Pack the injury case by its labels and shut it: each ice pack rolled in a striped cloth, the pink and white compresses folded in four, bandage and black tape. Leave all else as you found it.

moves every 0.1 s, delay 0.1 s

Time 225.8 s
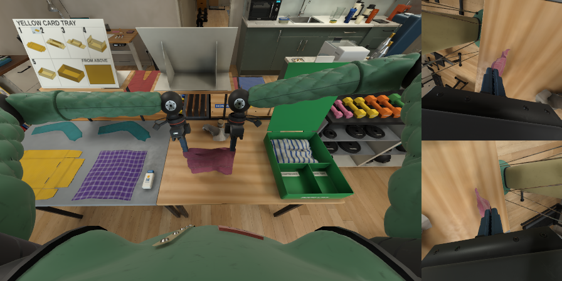C552 R522633338495592461500461408003e642542338 L469635338518591462500539592002e340567324 E500552

R500515514504500500500 L500515514505500500500
R500512518504500500500 L500512519505500500500
R500510520504500500500e492503506 L500509521504500500500
R501511521505500500500 L501509521504500500500
R501511521504500500500 L501509521504500500500
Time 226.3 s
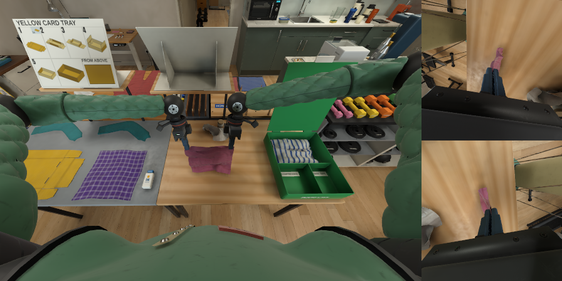C552 R522641347495595468500468405003e640544340 L469643347518593469500532595002e341569325 E500552

R501511521504500500500 L501510520504500500500e509502508
R501512520504500500500 L501511520504500500500
R501512519504500500500 L500511520504500501500
R500513518504500500500 L500511519504500501500
R500513519504500500500e490508507 L500512519504500500500
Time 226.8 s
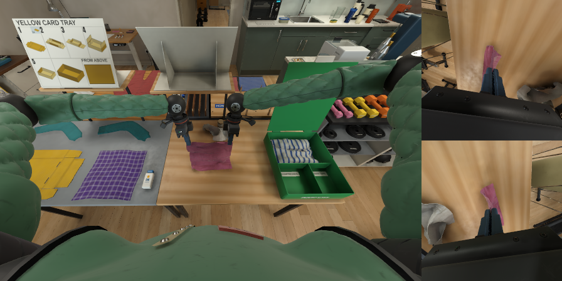C552 R522648358495597474500474403003e638547342 L469649359517595475500526597002e344570328 E500552

R500514518503500500500e490507508 L501513518503500500500
R500514518503500500500 L501513518503500500500
R501515518504500500500 L501513517504500500500
R501516516504500500500 L500515516504500500500
R501516516503500500500 L500514516503500500500
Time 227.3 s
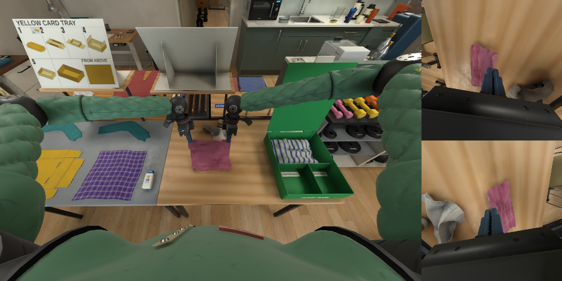C553 R522656368495598480500480402003e635550344 L469657368517596480501520598002e347574330 E500552

R500516516503500500500 L500515517503499500500
R500516516 L501515516
R501517515502500500500e489509507 L501516515502500500500
R501517515502500500500e488510507 L500516515e512509508
R500516515502500500500 L500516514502500500500e512507508
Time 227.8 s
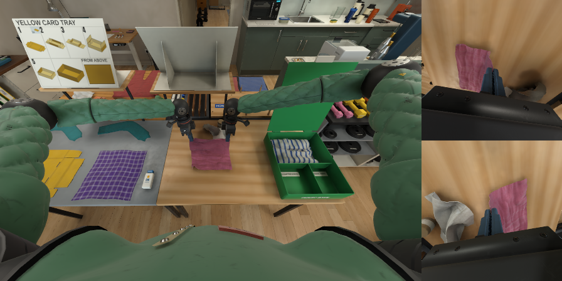C553 R522666377495599484500484401003e631554346 L469666377518597484500517599002e350577331 E500552

R500515513502500500500 L501514513502500500500
R501514511 L501513511502500500500
R501510507 L500509508
R501506505501500500500 L500506505
R500502502 L500503502501500500500
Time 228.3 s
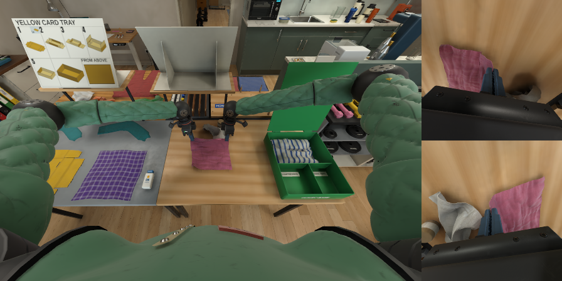C553 R522673383495599485500485401003e628559347 L469673384518597486500514599002e353580333 E500552

hold
hold
hold
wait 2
R500495497502500500500 L501494497502500500500
R501490494504500500500 L501490494504500500500
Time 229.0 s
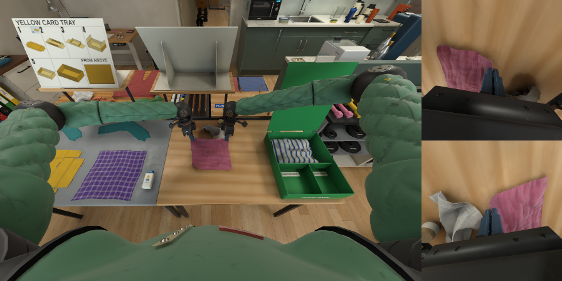C553 R522674384495599486500486401003e628560348 L469674384518597486500514599002e354581333 E500552

R501486489507500500500 L501487490507500500500
R502486486508500500500 L501486486508500500500
R502487484508500500500e505493497 L501487484508500500500
R502489483508500500500e505494497 L502489483508500500500
R502492482508500500500e505495497 L501491482508500500500
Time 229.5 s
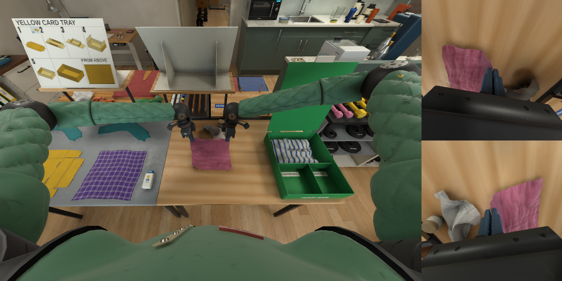C553 R522668378495600499500499400003e633554345 L470668378518598499500501600002e348578330 E500552

R502495482507500500500 L501494481507500500500
R502497481508500500500 L501496481508500500500
R502499480508500500500 L501500480508500500500e496504495
R501500480508500500500 L501501480508500500500e497504496
R501501480508500500500 L502501481508500500500
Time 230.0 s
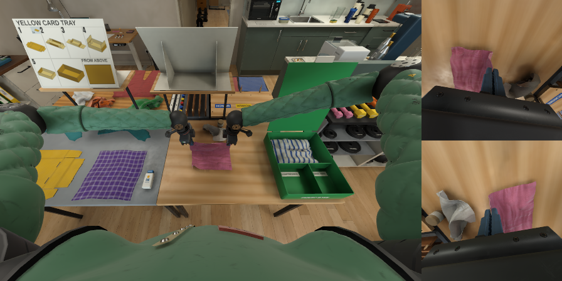C552 R523666370495599512500512401003e636554343 L470666370518598512500488599002e344578326 E500552

R502503481508500500500 L501502481508500500500
R502503481508500500500 L501503481508500501500
R501505481509500500500 L501505481509500501500
R501507482509500500500 L501507482509500500500
R502509483508500499500e499514500 L501509483509500500500
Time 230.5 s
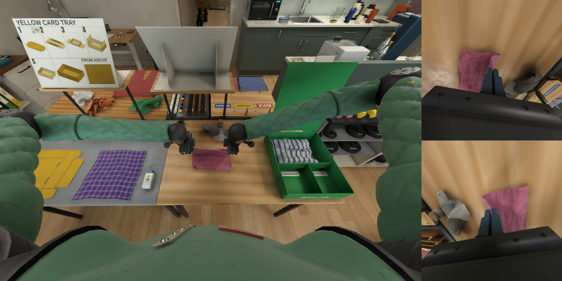C552 R523668360494596527500527404003e639559341 L471668361517595526500473596002e342582323 E500552

R502509484508500499500e497513501 L501509484508500500500
R502511485509500500500 L501510485508500500500
R501512485509500500500 L501512485508500500500
R501513486508500500500 L501513486509500500500
R501513487508500500500 L501513487508500500500
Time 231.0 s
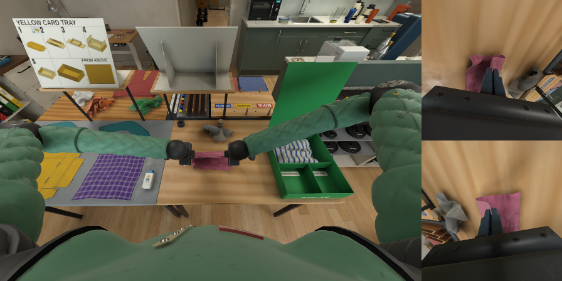C552 R524674353495591541500542409003e639568340 L471674353518590540500459591002e341591318 E500552

R502513489507500500500 L501513489507500500500
R501512490506500500500 L501511491506500500500e504511498
R501508494505500500500 L501509493505500500500
R501506495 L501506496504500500500
R501503497502500500500
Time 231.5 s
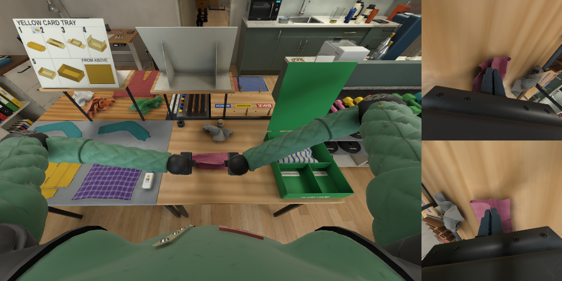C552 R524680348495585552500552414003e638578339 L471680348518584551500448586002e342598315 E500552

L500500498
hold
hold
R501503496502500500500 L500501495503500500500
R502507493505500500500 L500503490505500500500
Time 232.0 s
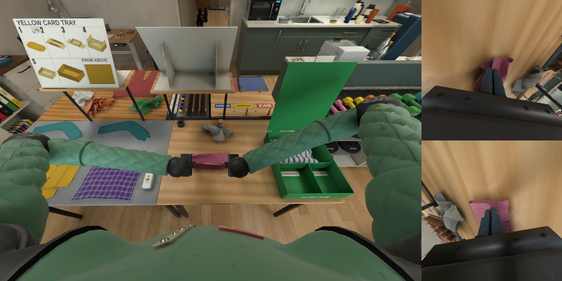C552 R525682347495584553500553416003e638580338 L471682347518583553500447584002e342600314 E500552

R502507492505500500500 L501504489505500500500
R501505493504500500500e501513495 L501503491504500500500
Re502510495 L500501495
hold
L500499499
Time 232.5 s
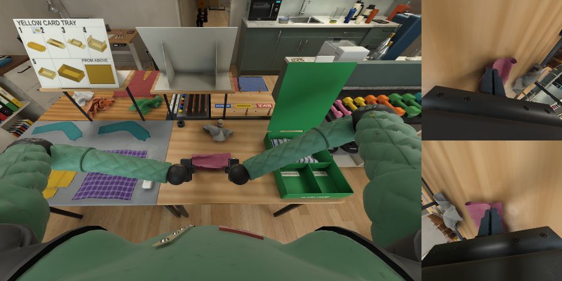C552 R525685345495581558500559419003e638586336 L471684344518580558500441581002e341603312 E500552

hold
R501499499
hold
R501499499500500500515 L500499499500500501516
R500499499
L501499499
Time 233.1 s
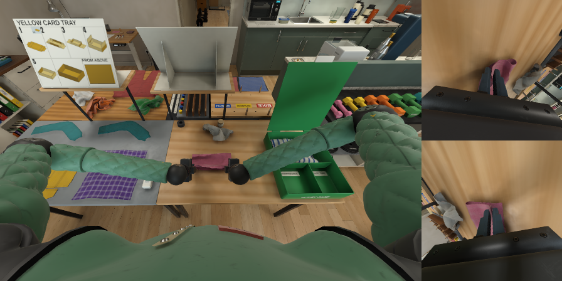C552 R525685345495581558500558419016e639586336 L471684344518580558500441581017e342603312 E500552

hold
R500498497 L501498498
R500496495 L500496495
R501493492 L500493492
R501491489 L500491489
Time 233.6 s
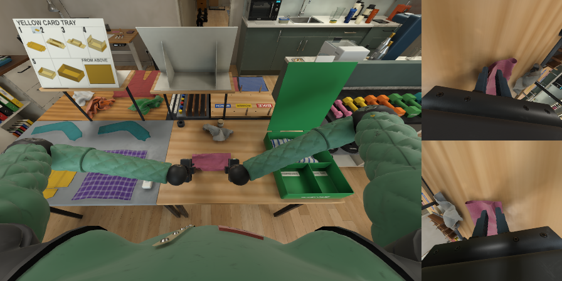C552 R525684343495581558500558419018e639586336 L471683343517580558500441581018e342603312 E500552

R500490487499500500500 L500490488499500500500
R500489487497500500500 L500489488497500500500
R501487489496500500500 L501488489496500500500
R502487490496500500500e503488502 L501489489496500500500e499491505
R502488491496500500500 L500490490496500500500
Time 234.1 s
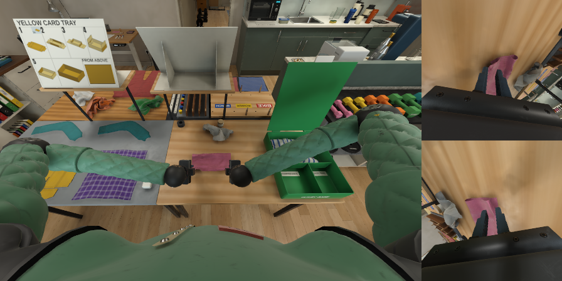C552 R525679338494583555500555416018e640585335 L471678337518582554500445583018e340602311 E500552

R502488492496500500500 L500490492496500500500
R502489494497500500500 L500491494497500500500
R501492496498500500500 L500493496498500500500
R501495497 L500495497
L500498498499500500500
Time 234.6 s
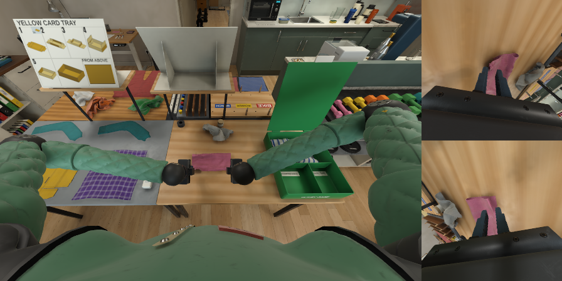C552 R526674335495586550500550414018e642580335 L471674334518585550500449586018e340599312 E500552

hold
R500499499
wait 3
R499499499
hold
hold
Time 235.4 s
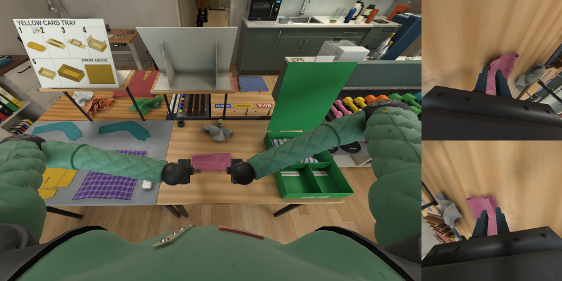C552 R526674335495586550500550414018e642580335 L471674334518585549500450587018e339599312 E500552

hold
R506498499498504501515 L504497501498496500515
R513496501496508502500 L509494503496492499500
R519494502495511503500 L514492505495488499500
R523493503494514505500e524489481 L516492506493485499500
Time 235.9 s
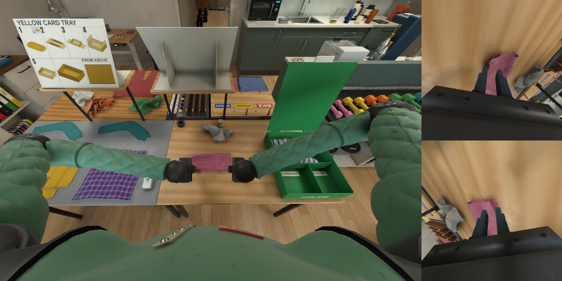C552 R529673336497588547493547412018e645580333 L473673335515587547493453588030e342600314 E500552

R525494504493515505500e525487480 L518492506492484498500
R525493504493515505500e524488478 L518493507492483498500
R522493503493515505500e523489479 L518494506492484498500
R522493503493515505500 L518494507492484498500
R521493504494515505500 L517496507493484498500
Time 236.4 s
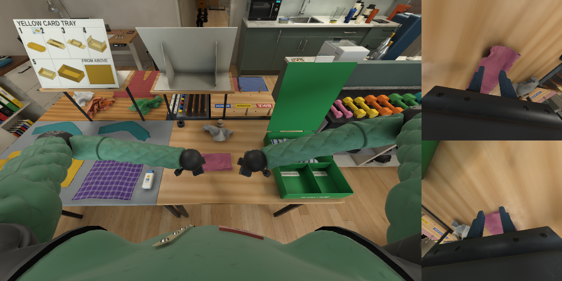C552 R541670338500593536464534413033e657574322 L482670339505593537465467588033e353606323 E500552

R521493503493515504500 L518497507493483498500
R519494503493515504500 L519498506493484498500e525511512
R519494503494516504500 L520499507493484498500e525511512
R519493504495517504500 L520500508494483497500e524513509
R519492504495517503500 L520501508494482497500
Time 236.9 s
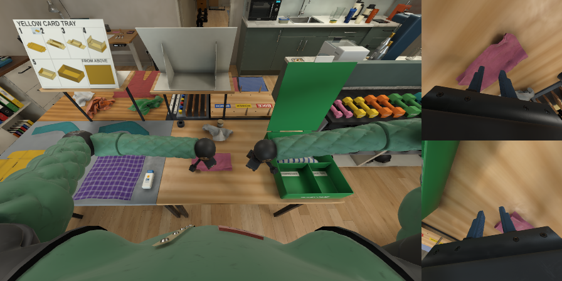C552 R552667340501597525438520424033e667570310 L493669343499597525439480577033e366613329 E500552

R518492503495517502500 L521500508495483497500
R517492503495517502500 L522502508495483497500
R517493504495517503500e508492488 L523503508496483497500
R517493504495517503500 L523503508496483497500
R517493503495517502500 L522504508495483497500
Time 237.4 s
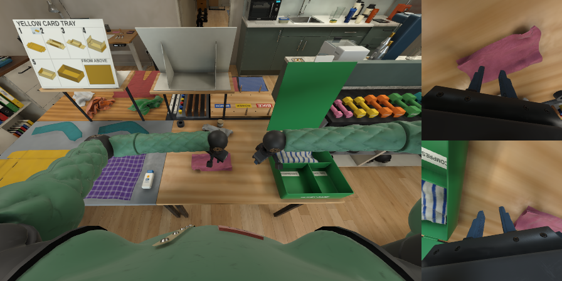C552 R562664343501599515417509446033e673567301 L504671348498599515417490555033e379622332 E500552

R515494502495518502500 L522505508495483497500
R514494503495518503500 L522505507495483497500
R513494503495518503500 L522506506496482498500
R512495502496517502500 L520510505497483501500
R511495502496516500500 L519514504497483503500e531513502
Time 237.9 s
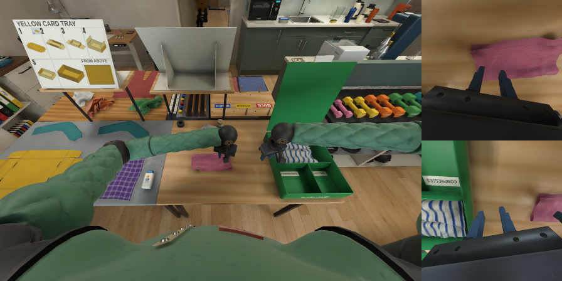C552 R570661345500600505403501475033e678564293 L516674352499600505403497526033e391631331 E500552

R510496502497515500500 L517517503498484504500
R508496502498513500500 L514518502499487504500
R505497500498510500500e500496501 L510515501499490503500
R502497499498507500500e499497503 L506509500499493502500
L502504500
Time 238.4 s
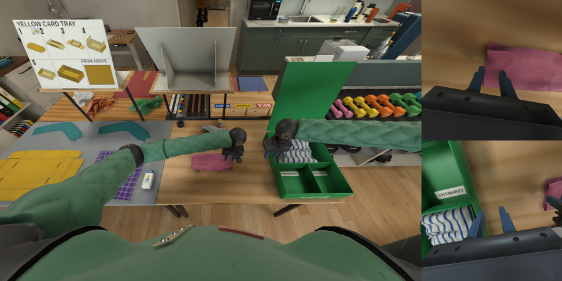C552 R574660346500600500400500498033e679563290 L524683354491600500400491502033e404638331 E500552

R500499499500501500500
hold
hold
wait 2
R498498499
R497498499 L498499499
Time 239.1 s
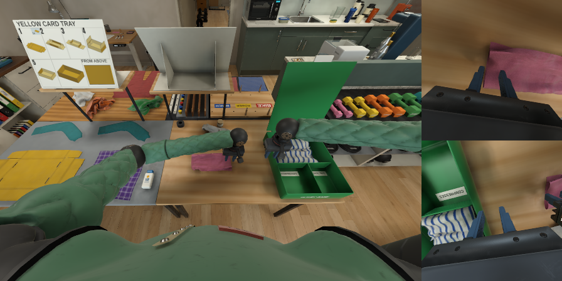C552 R575660346500600500400500500033e679563290 L524684354491600500400491500033e406638330 E500552

hold
hold
hold
L500503499
L500508499
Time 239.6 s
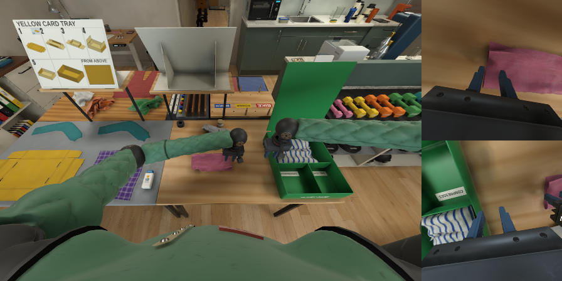C552 R574660346500600500400500500033e679563290 L524684354491600500400491500033e406638330 E500552

L499510499
L499509499
L499508499
L500506500
hold
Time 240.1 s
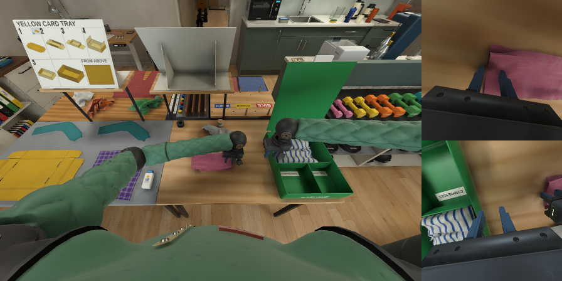C552 R574660346500600500400500500033e679563290 L524690354491600500400491500033e406640329 E500552

hold
hold
L497501499500500500489
L495501499
L495501499
